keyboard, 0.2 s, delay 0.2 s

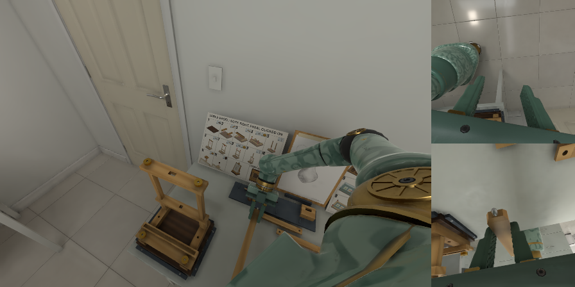R 151 662 305, -27 77 -57, 91 0 -42, 23. L -515 398 -47, 1 100 -1, -71 1 70, 54. Base. Head -35 42. Camera 767, 0 67 74, 100 0 0

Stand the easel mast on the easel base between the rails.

R> x23 B -17 21 -2.3
